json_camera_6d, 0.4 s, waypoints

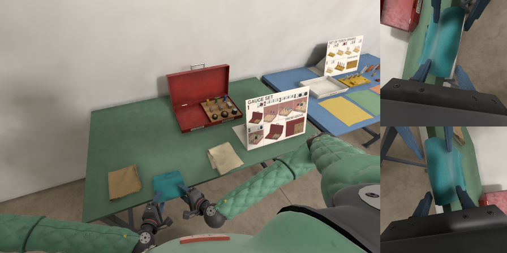R -41 323 782, -66 -15 73, -17 -92 -34, 59. L -142 351 763, 13 -36 92, 16 93 34, 60. Base. Head -14 49. Camera 795, 0 -66 -75
{"right": {"position": [-0.041, 0.323, 0.782], "rotation": [-0.730, 0.351, -0.586, -0.170, -0.925, -0.341], "gripper": 0.059}, "left": {"position": [-0.142, 0.351, 0.763], "rotation": [0.977, -0.105, -0.184, 0.163, 0.926, 0.342], "gripper": 0.060}, "base": [0.000, 0.000, 0.000], "head": [-0.249, 0.849]}

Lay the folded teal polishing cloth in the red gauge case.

{"right": {"position": [-0.042, 0.314, 0.782], "rotation": [-0.731, 0.350, -0.586, -0.170, -0.925, -0.341], "gripper": 0.059}, "left": {"position": [-0.145, 0.343, 0.765], "rotation": [0.977, -0.103, -0.186, 0.163, 0.925, 0.344], "gripper": 0.060}, "base": [0.000, 0.000, 0.000], "head": [-0.249, 0.849]}
